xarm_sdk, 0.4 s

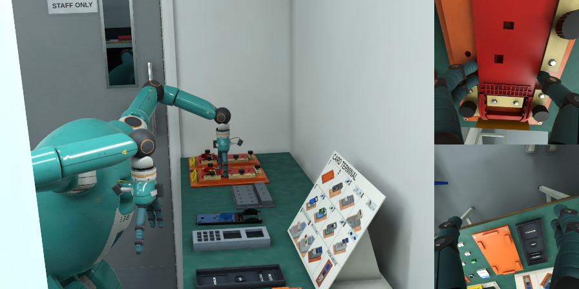R 326 -368 171, 0 1 -100, 0 100 1, 126, tips 0 -75 146, 12 74 147, -12 74 147. L 360 587 39, 0 2 -100, 25 -97 -1, 84, tips 0 53 145, 12 -48 147, -12 -49 147. Base. Camera 726 -1563 720, -17 95 -25, 98 17 -4
right.set_servo_cartesian([325.7, -367.7, 170.7, 179.2, -0.1, 179.9])
right.set_gripper_position(850)
right.move_thumb(0.0, -74.9, 145.6)
right.move_index(11.5, 73.6, 146.7)
right.move_middle(-11.5, 73.6, 146.7)
left.set_servo_cartesian([360.0, 586.6, 38.5, -179.2, -0.5, 14.7])
left.set_gripper_position(567)
left.move_thumb(0.0, 52.9, 145.4)
left.move_index(11.5, -48.0, 146.5)
left.move_middle(-11.5, -48.6, 146.9)
base.move(0.0, 0.0, 0.0)

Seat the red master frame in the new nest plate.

right.set_servo_cartesian([325.7, -367.8, 170.7, 179.2, -0.1, 179.9])
left.set_servo_cartesian([364.1, 585.5, 77.7, -179.1, -0.5, 14.8])
left.set_gripper_position(651)
left.move_thumb(0.0, 57.3, 145.5)
left.move_index(11.5, -55.9, 146.5)
left.move_middle(-11.5, -56.3, 146.8)
base.move(0.0, -0.1, 0.0)
